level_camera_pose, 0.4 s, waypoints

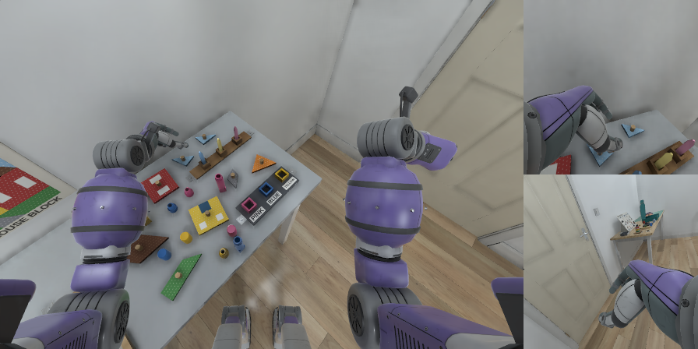R 382 399 327, 38 64 66, 87 0 -50, 26, tips 15 18 124, 15 75 126, 6 44 75, -10 40 66. L -247 497 423, 50 77 40, 64 -1 -77, 26, tips 15 -18 125, 15 -75 126, 7 -44 74, -10 -40 66. Base. Head 0 59. Camera 590, 0 86 52, 100 0 0
R595600332538564566587500450026t500500500i500500500m500500500r500500500 L438624356550577540564499423026t500500500i500500500m500500500r500500500 B500500500 E500500

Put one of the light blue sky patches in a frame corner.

Rm499500500 L444634370546577545571499429026
